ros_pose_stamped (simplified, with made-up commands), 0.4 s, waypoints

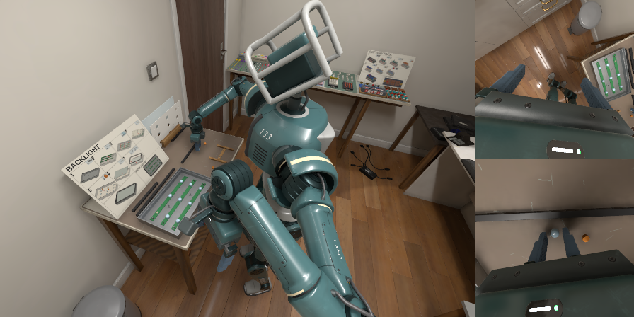R 355 -441 23, 0 0 -100, -25 -97 0, 30. L 303 330 385, 22 9 -97, 38 -92 0, 110. Base. Camera 297 562 884, -13 -71 -69, -99 13 5
right_pose: {position: {x: 0.3554, y: -0.4413, z: 0.0228}, orientation: {x: 0.992, y: -0.128, z: -0.001, w: 0.002}}
right_gripper: {position: 0.0303}
left_pose: {position: {x: 0.3028, y: 0.3302, z: 0.3854}, orientation: {x: -0.974, y: -0.194, z: -0.117, w: 0.025}}
left_gripper: {position: 0.1100}
base: {forward: 0.0000, left: 0.0000, turn_left: 0.000}

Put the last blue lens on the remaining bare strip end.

right_pose: {position: {x: 0.3543, y: -0.4412, z: 0.0132}, orientation: {x: 0.992, y: -0.129, z: 0.002, w: 0.000}}
left_pose: {position: {x: 0.3025, y: 0.3302, z: 0.3854}, orientation: {x: -0.974, y: -0.194, z: -0.117, w: 0.025}}
base: {forward: -0.0001, left: 0.0001, turn_left: 0.000}
